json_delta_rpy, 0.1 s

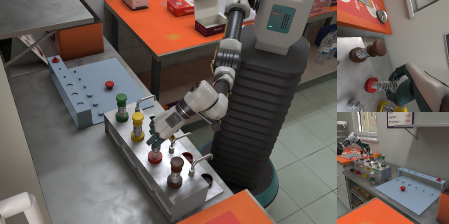R 678 -282 1015, -15 -47 -87, 95 -33 1, 25, tips 15 27 124, 24 67 126, 6 66 125, -10 43 56, -22 42 51. Base. Camera 1414 -35 1834, -72 -21 -67, -34 94 7

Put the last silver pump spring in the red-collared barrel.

{"arm": {"position": {"x": -0.7, "y": -0.4, "z": -4.4}, "rotation": {"roll": 0.3, "pitch": 0.0, "yaw": 0.0}, "grip": 0.09}}
